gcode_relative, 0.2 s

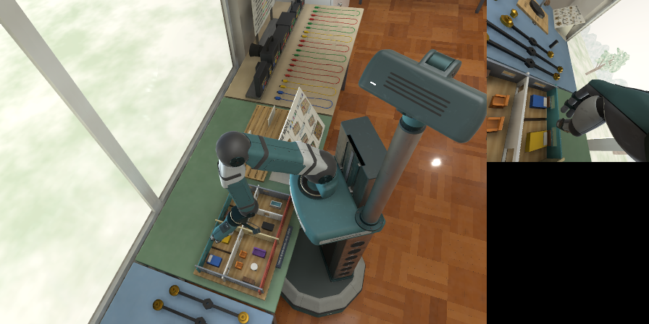R 455 27 946, 16 -21 -97, 94 35 8, 14, tips 15 32 124, 21 61 125, 4 61 125. Base. Camera 306 564 2203, 0 -58 -82, -98 18 -12

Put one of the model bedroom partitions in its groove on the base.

G91 G1 X-3.4 Y-59.0 Z-2.6 A-1.8 B-0.9 C-6.2 S13.9
